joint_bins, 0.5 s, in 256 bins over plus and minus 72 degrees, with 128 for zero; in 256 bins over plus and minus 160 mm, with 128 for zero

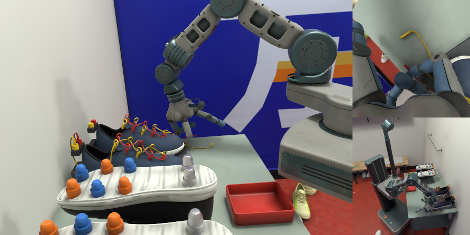R joints 23 -54 49 93 9 51 -28, 544 91 13, -15 -20 -97, 58 78 -25, 83, tips 0 -126 136, 8 0 132, 0 -23 99, -7 0 130. Torso joints 572. Base. Camera -122 708 433, 72 -60 -34, -66 -75 -7

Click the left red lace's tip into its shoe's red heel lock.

128 128 126 129 128 129 128 133 128 128 128 128 128 128 128 128 128 128 128 128 128 128 128 128
